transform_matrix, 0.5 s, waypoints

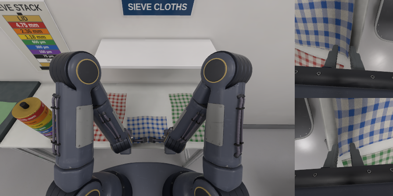R 305 -107 24, 34 0 -94, 94 0 34, 24. L 304 102 24, 35 0 -94, -94 0 -35, 24. Base. Head 0 52. Camera 48 0 747, 61 0 -79, 0 -100 0
right matrix: -0.001 0.940 0.342 0.305 1.000 0.001 0.001 -0.107 0.001 0.342 -0.940 0.024; gripper: 0.024
left matrix: 0.003 -0.938 0.347 0.304 -1.000 -0.002 0.002 0.102 -0.001 -0.347 -0.938 0.024; gripper: 0.024
base: 0.000 0.000 0.000
head: 0.001 0.909

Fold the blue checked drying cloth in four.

right matrix: -0.001 0.943 0.332 0.296 1.000 0.001 0.001 -0.108 0.001 0.332 -0.943 0.036; gripper: 0.038
left matrix: 0.003 -0.942 0.337 0.295 -1.000 -0.003 0.002 0.104 -0.001 -0.337 -0.942 0.035; gripper: 0.038
